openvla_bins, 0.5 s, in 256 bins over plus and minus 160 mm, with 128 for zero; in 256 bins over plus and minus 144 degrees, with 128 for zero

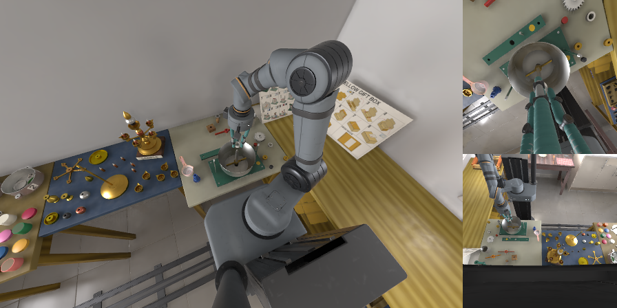R 30 -52 739, -4 54 84, 84 -44 32, 28. Base. Head -22 58. Camera 822, 0 -53 -85

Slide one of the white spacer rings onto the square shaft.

127 143 144 128 128 128 43 128 128 128 128 128
